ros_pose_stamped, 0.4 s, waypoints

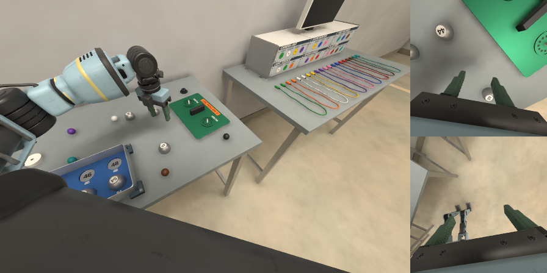R 409 -402 1150, 0 0 -100, 0 -100 0, 110. L 556 299 905, -1 -1 -100, -15 -99 1, 59. Base. Camera 194 19 1287, 61 15 -78, 25 -97 0
right_pose: {position: {x: 0.4094, y: -0.4022, z: 1.1503}, orientation: {x: -1.000, y: 0.000, z: 0.000, w: 0.000}}
right_gripper: {position: 0.1100}
left_pose: {position: {x: 0.5561, y: 0.2994, z: 0.9052}, orientation: {x: 0.997, y: -0.073, z: -0.003, w: 0.004}}
left_gripper: {position: 0.0587}
base: {forward: 0.0000, left: 0.0000, turn_left: 0.000}

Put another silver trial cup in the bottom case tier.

right_pose: {position: {x: 0.4095, y: -0.4023, z: 1.1503}, orientation: {x: -1.000, y: 0.000, z: 0.000, w: 0.000}}
left_pose: {position: {x: 0.6462, y: 0.3881, z: 0.8912}, orientation: {x: 1.000, y: -0.031, z: -0.001, w: 0.003}}
base: {forward: -0.0001, left: 0.0001, turn_left: 0.000}
